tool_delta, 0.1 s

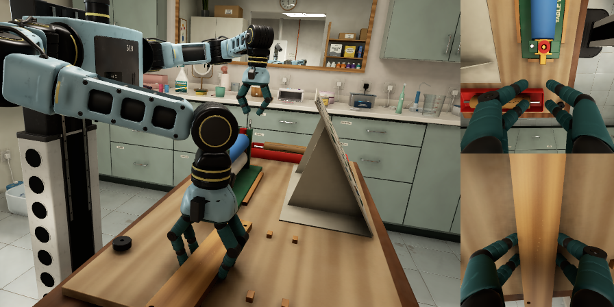R -18 310 443, 0 100 0, 93 0 -36, 51, tips 19 -32 130, 19 35 131, -19 35 131, -19 -33 131. L 84 139 999, 0 100 0, -96 0 27, 26, tips 18 21 131, 19 -21 131, -19 -21 131, -19 21 131. Base. Camera 340, 2 28 96, 100 -6 0

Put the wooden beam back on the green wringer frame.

R500500481500500500485t500529490i500453479m500454479r500545479 L500500500500500500499t500500500i500500500m500500499r500500499
